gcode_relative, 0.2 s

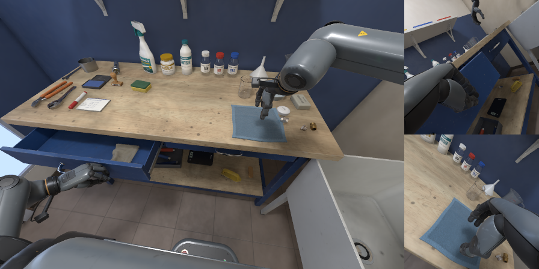R 558 -140 293, 0 -1 -100, 100 1 0, 50, tips 17 13 124, 26 79 125, 6 80 125, -16 80 121. L 328 435 54, 38 -36 -85, -62 58 -52, 0, tips 16 -40 124, 24 -51 125, 6 -51 125, -13 -50 121. Camera 126 10 626, 65 9 -76, 14 -99 0

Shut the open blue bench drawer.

T1 G91 G1 X0.1 Y-0.1 Z0.0
T2 G91 G1 X30.4 Y-0.6 Z-2.9 A-4.0 B-4.5 C3.3 S0.0
T2 M100 (thumb) 0.0 1.4 0.2
